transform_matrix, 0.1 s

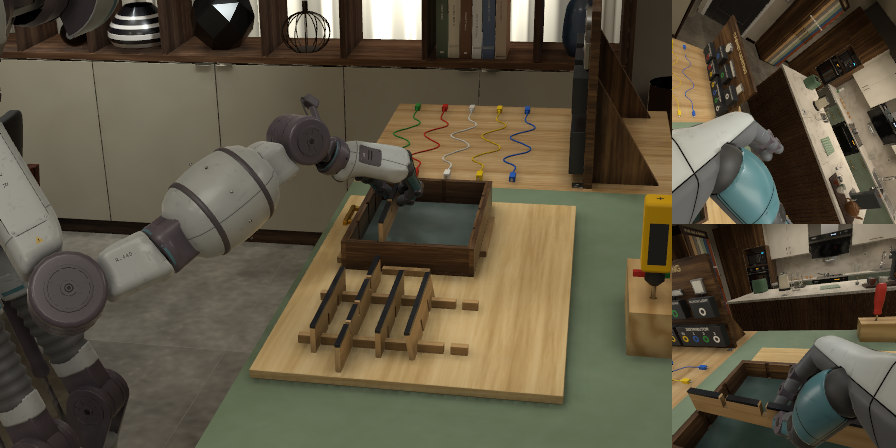R 675 190 104, 0 65 -76, 99 11 9, 2, tips 22 47 153, 30 70 154, 6 69 154. L 677 141 656, 84 -49 -21, -38 -83 40, 119, tips 21 14 152, 30 -130 154, 6 -130 154. Camera 1195 -1586 807, -31 87 -38, 95 32 -3
right matrix: -0.146 0.989 0.000 0.675 0.754 0.111 0.648 0.190 0.641 0.095 -0.762 0.104; gripper: 0.002; thumb: 0.022 0.047 0.153; index: 0.030 0.070 0.154; middle: 0.006 0.069 0.154
left matrix: 0.374 -0.385 0.844 0.677 0.260 -0.830 -0.494 0.141 0.890 0.404 -0.210 0.656; gripper: 0.119; thumb: 0.021 0.014 0.152; index: 0.030 -0.130 0.154; middle: 0.006 -0.130 0.154

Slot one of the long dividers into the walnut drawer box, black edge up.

right matrix: -0.148 0.989 0.003 0.674 0.757 0.111 0.644 0.189 0.637 0.098 -0.765 0.101; gripper: 0.000; thumb: 0.023 0.062 0.147; index: 0.030 0.059 0.150; middle: 0.007 0.061 0.151
